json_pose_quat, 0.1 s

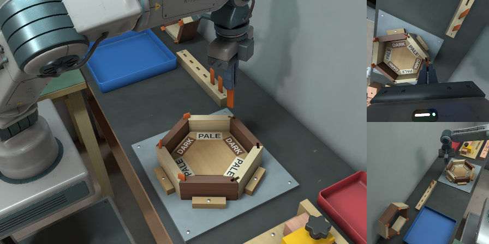R 518 -210 156, 1 0 -100, 91 41 1, 4. Camera 118 -742 654, 34 65 -68, 86 -51 -7
{"arm": {"position": [0.518, -0.210, 0.156], "rotation": [0.005, 0.544, 0.839, 0.000], "gripper": 0.004}}

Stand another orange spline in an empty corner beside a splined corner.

{"arm": {"position": [0.514, -0.222, 0.150], "rotation": [0.001, 0.532, 0.847, 0.000], "gripper": 0.000}}
